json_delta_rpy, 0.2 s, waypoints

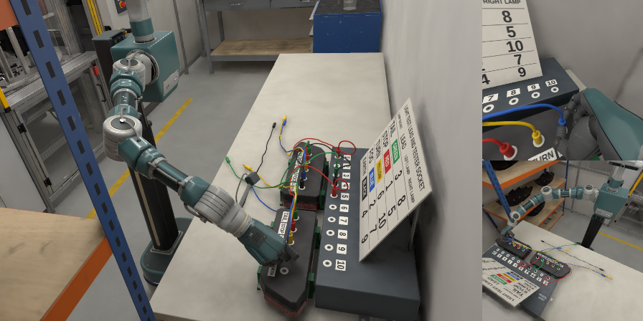R 650 -569 86, 37 44 -82, 77 -64 1, 2, tips 18 35 106, 19 58 108, 6 46 62, -10 43 56, -22 42 51. Base. Camera 776 -1198 788, -28 79 -55, 96 27 -10

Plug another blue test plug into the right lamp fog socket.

{"arm": {"position": {"x": -1.4, "y": 0.7, "z": -7.9}, "rotation": {"roll": -0.1, "pitch": 0.3, "yaw": 0.1}, "grip": 0.00, "thumb": {"thumb_x": 2.0, "thumb_y": 18.1, "thumb_z": -10.2}, "index": {"index_x": 3.6, "index_y": -16.5, "index_z": -11.0}, "middle": {"middle_x": 0.0, "middle_y": -0.2, "middle_z": 0.3}, "ring": {"ring_x": -0.1, "ring_y": 0.1, "ring_z": -0.2}, "little": {"little_x": 0.4, "little_y": 0.0, "little_z": 0.2}}}
